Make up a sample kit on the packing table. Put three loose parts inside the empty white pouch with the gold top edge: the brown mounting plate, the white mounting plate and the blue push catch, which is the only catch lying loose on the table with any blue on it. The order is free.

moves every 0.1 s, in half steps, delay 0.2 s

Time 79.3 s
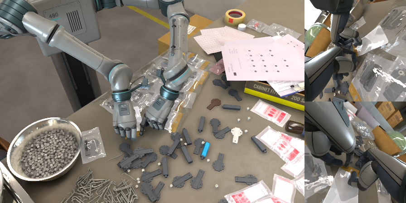C548 R474694387501600497516497401006t518530604i518565605m507536587r492531578l482532571e398596425 L495692394509600496577495564000t533422594i529390616m505471574r492474568l481471565e512627493

hold
L500504500
Li499501500
R504506498498500501500
R505510498496500500500
R505512498e505510498
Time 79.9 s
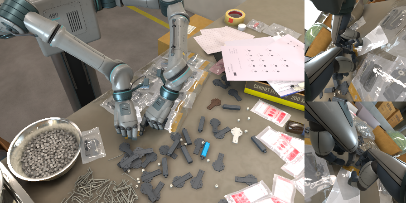C548 R474694387501600497516497401005t518530604i518565605m507536587r492531578l482532571e399596425 L495692394509600496577495564000t533422594i529390616m505471574r492474568l481471565e512627493

R503512497
Li500501501
Li500502501
hold
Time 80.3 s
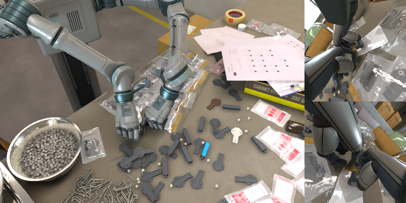C548 R475696386501600495516495401005t518530604i518565605m507536587r492531578l482532571e400598425 L495692394509600496577495564000t533422594i528389615m505471574r492474568l481471565e512627493

hold
R501500502490496498500t500504500i501497499
R501498506483490497500t500503499m500500499r500500499l501500500 Li501502501
R502500508486490498500t500503500m499500500e503490512
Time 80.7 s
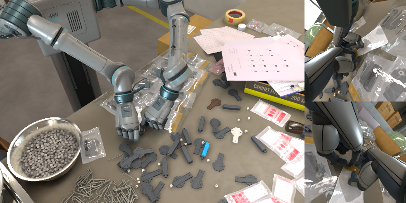C548 R475696386501600494516494402005t518530604i518565605m507536587r492531578l482532571e400598425 L494692394509600496577495564000t533422594i529390615m505471574r492474568l481471565e512627493

R501500506490492498500t500503499i500496499m500500499l501500499e497500499
Rt500501500i500499500m500500501l500500501
Rt500502499i500496499m500500499r500500499l500500499
R502502499t500505498i501494497m500498496r500499496l501499497
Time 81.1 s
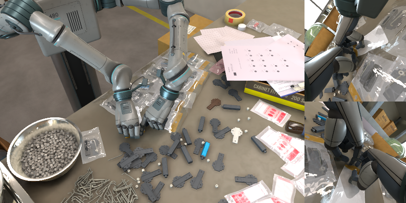C548 R475696387504599484523484404000t518534603i519561604m506536586r492531578l482532570e401597428 L495692394509600496577495564000t533422594i529390616m505471574r492474568l481471565e512627493

Rt500499501i500501501m500500501r499500500l500501501
Rm500501502r500500501
hold
R500500500
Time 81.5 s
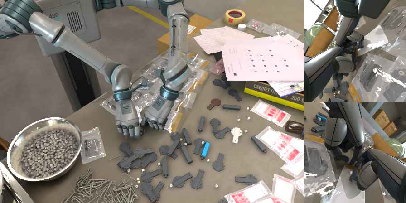C548 R475696387504599484523484404000t518536603i519558603m506535585r491531577l482532569e401597427 L495692394509600496577496564000t533422594i529390616m505471574r492474568l481471565e512627493

Li500501501
Rl501500500
R500500500500502500500 Li500501500
R499500503500504500500
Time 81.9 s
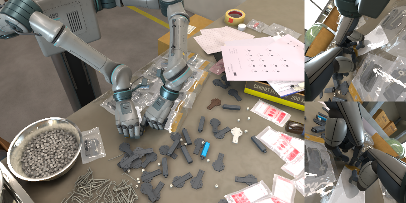C548 R475696387504599484523484404000t518534604i519561605m506537587r492531578l481533571e401597427 L495692394509600496577496564000t533422594i529390616m505471574r492474568l481471565e512627493

R499500503507502501500
R501502502517500503500
R499504498524500504500
R499504498527500505500
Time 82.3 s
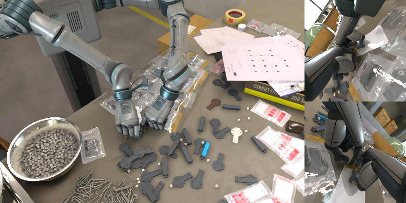C548 R475696388503599488521488403000t518534604i519561605m506537587r492531578l482532570e401597427 L495692394509600496577495564000t533422594i529389615m505471574r492474568l481471565e512627493

R501504497520500504500
hold
hold
R501500502t500502500i500498500
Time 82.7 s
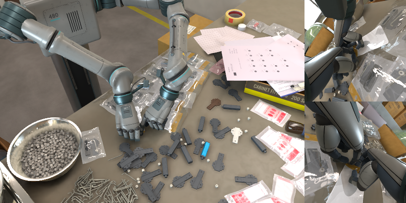C548 R475697388500600504521503402000t518534604i519561604m506537587r492531578l482532570e397600422 L494692394509600496577495564000t533422594i529390615m505471574r492474568l481471565e512627493

R499500503t499505500i500495499 Li500502501
R499500503
R499500503t500504500i501495499
R501502502i501495499
